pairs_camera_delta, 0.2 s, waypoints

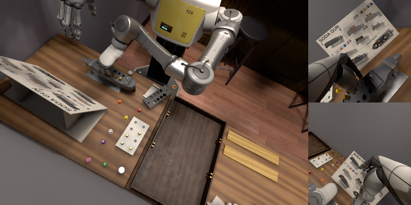R -223 -257 512, -19 42 89, -34 82 -46, 104, tips 9 -10 133, 25 112 135, 7 113 135, -11 113 131. L -226 -151 757, -20 43 88, 60 -65 46, 0, tips 17 -40 133, 17 -61 136, 7 -48 68, -11 -46 60. Base. Camera 766, 19 -42 -89

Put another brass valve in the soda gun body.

R: position x=-1 y=+1 z=+0 thumb thumb_x=+0 thumb_y=+0 thumb_z=+0 | L: position x=+0 y=+3 z=+8 rotation rx=+0.1 ry=+0.6 rz=-0.3 thumb thumb_x=+4 thumb_y=-25 thumb_z=-10 index index_x=+6 index_y=+29 index_z=-14 ring ring_x=+0 ring_y=+0 ring_z=+0 | base forward=+0 left=+0 turn_left=+0.0
